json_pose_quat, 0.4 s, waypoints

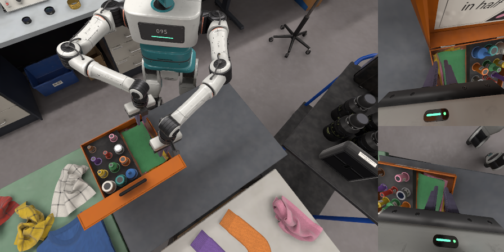R 476 -83 936, 10 -14 -99, -59 79 -17, 20. L 630 47 947, 12 -15 -98, 59 -78 19, 20. Base. Camera 863 147 1849, -39 1 -92, -8 100 5
{"right": {"position": [0.476, -0.083, 0.936], "rotation": [0.026, -0.316, 0.945, -0.081], "gripper": 0.020}, "left": {"position": [0.630, 0.047, 0.947], "rotation": [0.091, 0.944, 0.315, 0.031], "gripper": 0.020}, "base": [0.000, 0.000, 0.000]}

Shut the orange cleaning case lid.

{"right": {"position": [0.481, -0.087, 0.984], "rotation": [0.020, -0.297, 0.953, -0.056], "gripper": 0.071}, "left": {"position": [0.585, 0.092, 0.981], "rotation": [0.075, 0.946, 0.316, 0.023], "gripper": 0.071}}
